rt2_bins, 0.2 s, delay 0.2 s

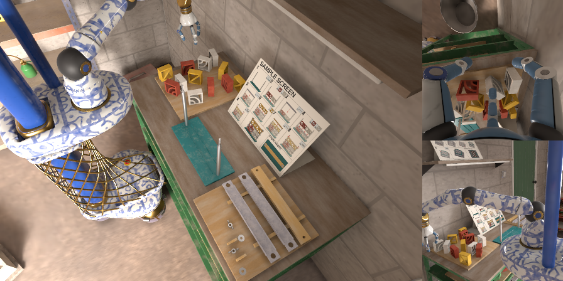R 655 271 129, 12 -8 -99, 79 -59 15, 80, tips 0 -49 147, 41 24 147, -41 24 147. Base. Camera 116 -928 992, 28 51 -81, 88 -48 0

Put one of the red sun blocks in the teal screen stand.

0 134 86 130 126 133 184 80 128 128 128 128 128 128 128 128 128 128 128 128
